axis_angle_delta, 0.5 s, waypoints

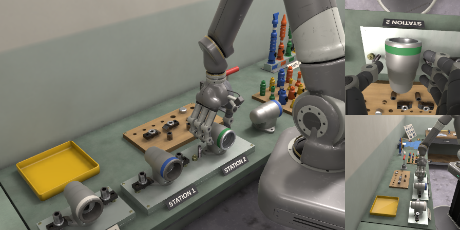R 390 -192 921, -1 0 -100, 41 91 0, 81, tips 0 -53 176, 30 51 178, 0 51 178, -30 51 178. Camera 28 748 1567, 42 -76 -50, -89 -46 -5

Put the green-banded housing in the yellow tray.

position: 0.0 0.0 -0.5; rotation: -0.35 -0.88 0.33 0.2; gripper: 6.4; thumb: 0.0 0.9 0.0; index: 0.0 -0.9 0.0; middle: 0.0 -0.9 0.0; ring: 0.0 -0.9 0.0
